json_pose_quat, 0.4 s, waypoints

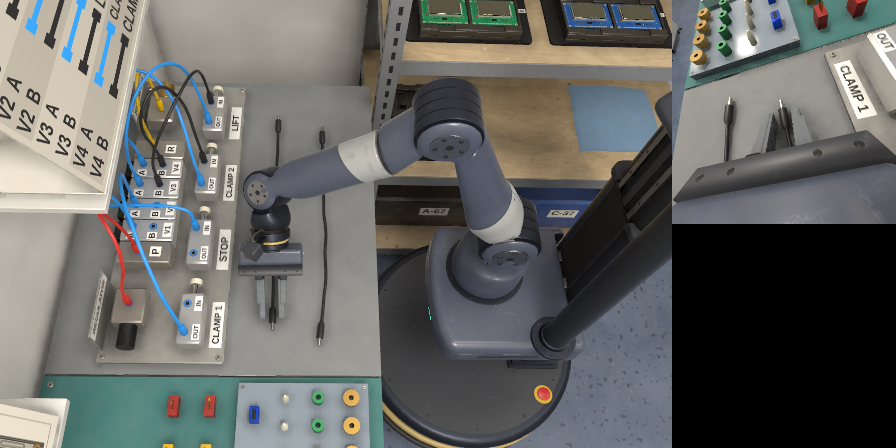R 497 147 16, -2 73 -68, 100 3 0, 23. Base. Camera 426 545 1073, -4 -48 -88, -100 1 4
{"arm": {"position": [0.497, 0.147, 0.016], "rotation": [0.286, -0.641, -0.657, -0.276], "gripper": 0.023}, "base": [0.000, 0.000, 0.000]}

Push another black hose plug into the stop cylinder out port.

{"arm": {"position": [0.497, 0.146, 0.016], "rotation": [0.283, -0.640, -0.658, -0.279], "gripper": 0.000}}
